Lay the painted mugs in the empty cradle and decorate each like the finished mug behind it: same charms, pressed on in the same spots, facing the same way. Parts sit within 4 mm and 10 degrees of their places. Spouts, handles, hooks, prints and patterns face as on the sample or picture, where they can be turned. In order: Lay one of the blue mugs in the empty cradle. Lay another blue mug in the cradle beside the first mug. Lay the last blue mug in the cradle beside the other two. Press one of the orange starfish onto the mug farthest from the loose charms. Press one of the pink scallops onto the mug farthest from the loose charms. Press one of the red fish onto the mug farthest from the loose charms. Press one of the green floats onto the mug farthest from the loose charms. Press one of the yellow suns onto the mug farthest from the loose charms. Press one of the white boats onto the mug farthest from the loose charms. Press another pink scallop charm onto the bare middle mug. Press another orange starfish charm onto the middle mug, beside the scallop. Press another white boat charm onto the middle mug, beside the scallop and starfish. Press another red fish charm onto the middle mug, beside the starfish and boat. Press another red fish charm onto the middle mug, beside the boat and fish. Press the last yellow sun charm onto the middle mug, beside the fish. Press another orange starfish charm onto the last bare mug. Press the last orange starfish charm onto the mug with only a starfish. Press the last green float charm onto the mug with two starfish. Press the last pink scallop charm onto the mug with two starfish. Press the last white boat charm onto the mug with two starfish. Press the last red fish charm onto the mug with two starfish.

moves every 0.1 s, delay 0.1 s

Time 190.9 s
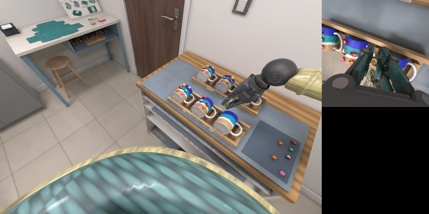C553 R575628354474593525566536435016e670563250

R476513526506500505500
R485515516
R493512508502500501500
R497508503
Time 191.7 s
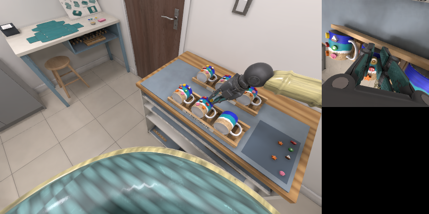C553 R567634362469590530565543437016e668568258

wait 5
R500500499
hold
R500500500
hold
hold
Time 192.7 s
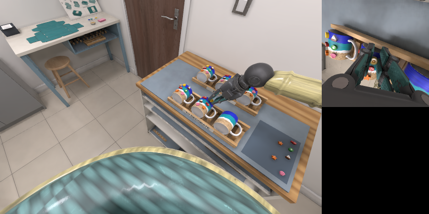C553 R567634362469590530565543437016e668568257

R499503502
R498505503
R498506503
R498505502
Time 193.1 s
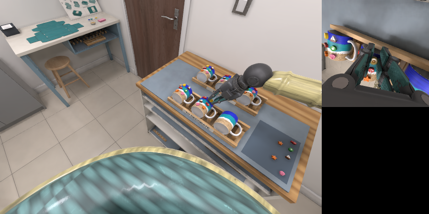C553 R567636363469590530565543437016e667568259

hold
hold
R500500500
hold
hold
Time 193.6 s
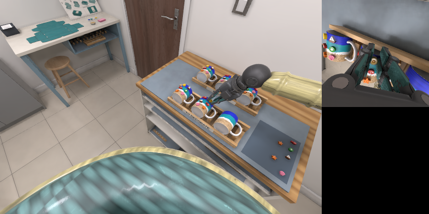C553 R567636363469590530565543437016e667568259

hold
R499500500500500500510
R499500500500500500506
hold
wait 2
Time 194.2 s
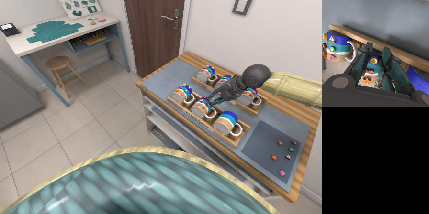C553 R566636363469590530565543437022e667568259

hold
R501495499
R502491498
R502492498
R501496499499500500478
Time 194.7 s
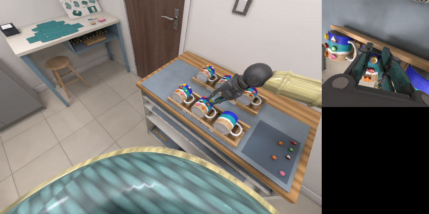C553 R567634362469590530564543437022e668567258

R499498500498500498500
R498499501497500496500
R497503502497500497500
R497507503
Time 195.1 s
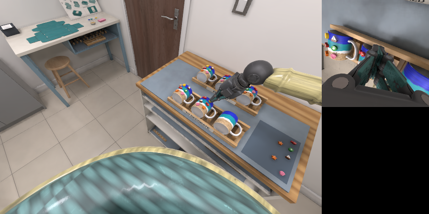C553 R567633362472592527566539436000e666565261

R498508503
R499506502
R499507502
hold
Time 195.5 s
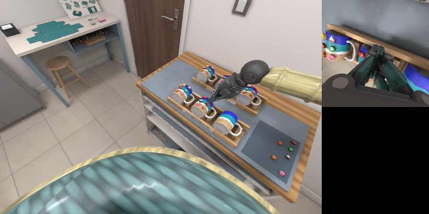C553 R566635363472592527566538435000e666566262

hold
R501498499
R504490496
R510481489499500499500
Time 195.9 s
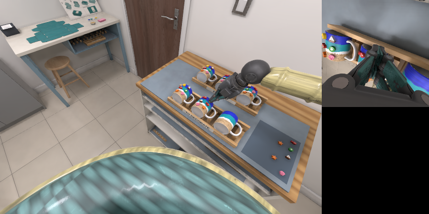C553 R567633362473592527566538435000e666564260

R517477481498500498532e508489478
R527484471496500495500e510490471
R534495464493500493500e511491467
R538500461492500493500e511492464
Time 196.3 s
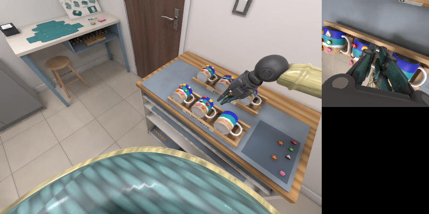C553 R578627351479595522568530433032e670560248

R538501460492500492500e510493464
R539500460492500492500e508492464
R538501460491500492500e508495464
R538502460492500492500e507497463
